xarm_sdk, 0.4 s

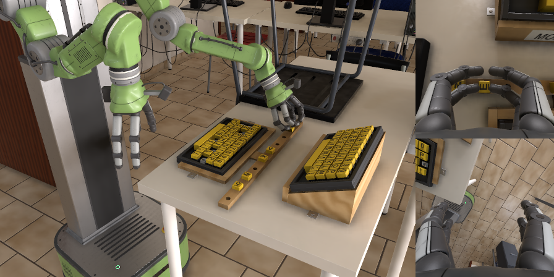R 479 -197 210, 1 2 -100, 57 -82 -1, 126, tips 18 -74 147, 18 74 147, -18 74 147, -18 -74 147. L 561 363 35, 57 8 -81, 15 -99 0, 7, tips 18 13 130, 18 -9 130, -18 -16 131, -18 16 132. Base. Camera 1092 -634 653, -58 63 -51, 75 66 -4
right.set_servo_cartesian([478.7, -196.9, 209.7, -179.5, -1.0, 34.9])
right.set_gripper_position(850)
right.move_thumb(18.4, -73.8, 146.7)
right.move_index(18.4, 73.7, 146.7)
right.move_middle(-18.4, 73.7, 146.7)
right.move_ring(-18.4, -73.6, 146.7)
left.set_servo_cartesian([561.3, 363.2, 34.7, 179.8, -35.5, 8.7])
left.set_gripper_position(46)
left.move_thumb(18.4, 13.4, 130.0)
left.move_index(18.4, -9.4, 129.5)
left.move_middle(-18.4, -16.4, 131.3)
left.move_ring(-18.4, 15.9, 131.5)
base.move(0.0, 0.0, 0.0)

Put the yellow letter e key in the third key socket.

right.set_servo_cartesian([478.5, -196.9, 209.9, -179.5, -1.0, 34.9])
left.set_servo_cartesian([560.1, 360.6, 54.5, 179.8, -35.5, 6.9])
left.set_gripper_position(0)
left.move_thumb(18.4, 9.3, 127.3)
left.move_index(18.4, -2.7, 125.9)
left.move_middle(-18.4, -4.4, 125.2)
left.move_ring(-18.4, 3.9, 125.5)
